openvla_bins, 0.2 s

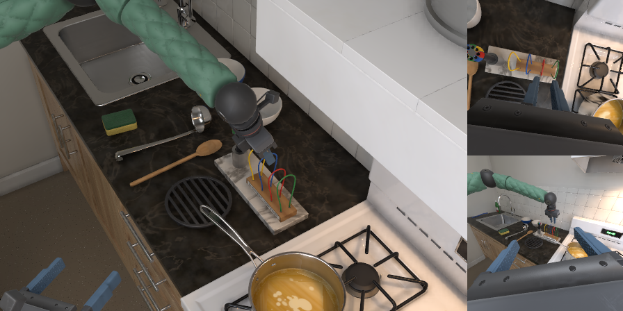R -239 189 930, 45 -56 70, 87 9 -49, 110. L 77 0 1374, 35 52 78, 50 60 -62, 23. Camera 1192, -1 -70 -71

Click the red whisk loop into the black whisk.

128 128 128 128 128 128 255 131 122 129 128 124 125 54
